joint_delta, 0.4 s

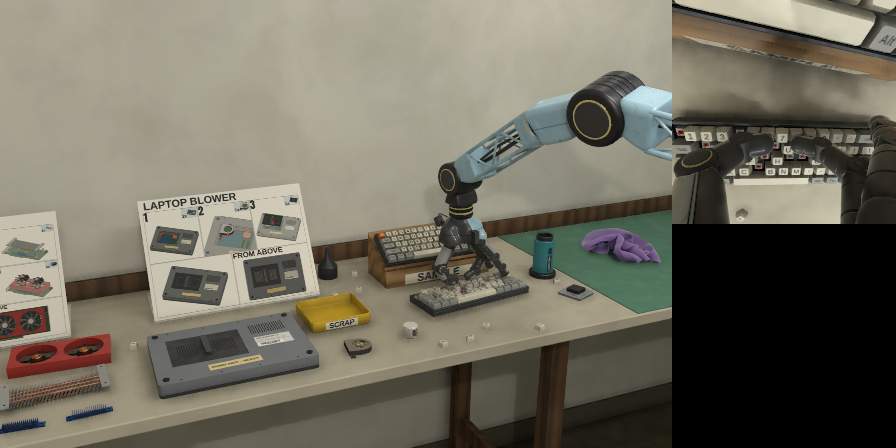R joints 27 74 -16 51 14 57 94, 796 -512 36, -4 -5 -100, -69 -72 6, 19, tips 0 -25 158, 30 113 166, 0 18 160, -30 113 166. Torso joints 592. Base. Camera 534 1180 744, 32 -90 -31, -94 -33 -2

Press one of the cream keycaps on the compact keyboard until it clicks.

R486497472507478503515499t500503500i500510492m500500500r500510492 B500500500
